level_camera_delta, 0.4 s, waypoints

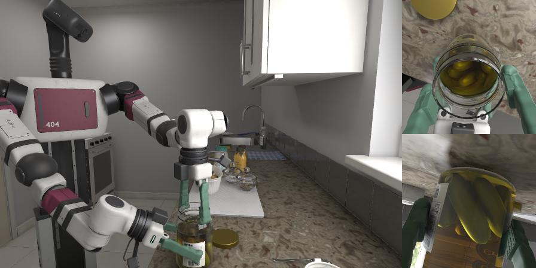R -26 347 555, 85 48 21, -24 0 97, 90. L -19 263 557, 0 100 0, 58 0 -81, 76. Camera 401, 0 14 99, 100 0 0

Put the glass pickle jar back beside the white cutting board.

R499498501500500499510 L500500501500500500482
